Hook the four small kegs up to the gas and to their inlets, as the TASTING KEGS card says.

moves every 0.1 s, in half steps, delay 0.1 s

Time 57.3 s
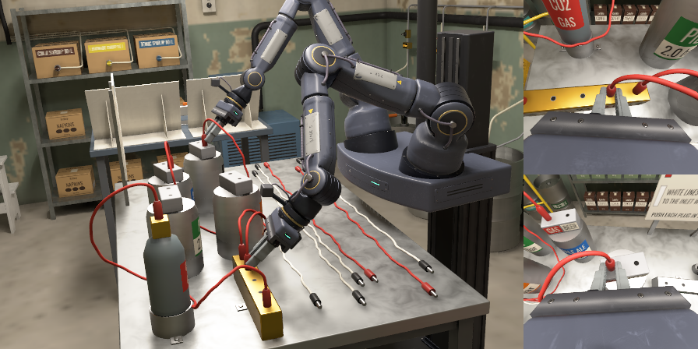C518 R450610667435570471459500591015e533509706 L482647532429570495493500600015e530551590

R503498499501500498500 L502498501
L502498501500500500500
R503496499
hold
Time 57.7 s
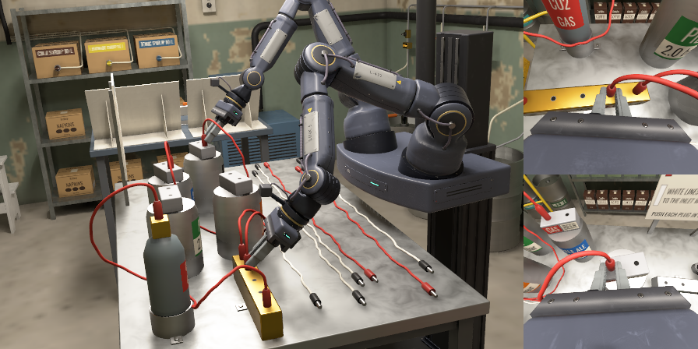C518 R450610667435571471459500591015e534509706 L482647532430571495493500600015e530550590

hold
R503496499500500500514 L502498501500500500514
R503496499500500500510 L502498501500500500510
hold
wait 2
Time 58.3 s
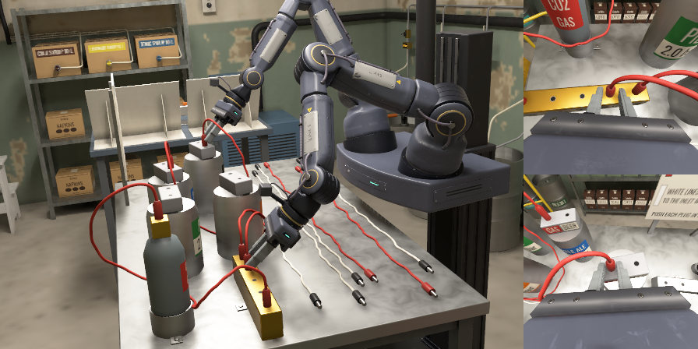C518 R450610666435571471459500591028e534508706 L482647532430571495493500600029e530550591

hold
L503498499
hold
Le505490487
L503500499e518466455
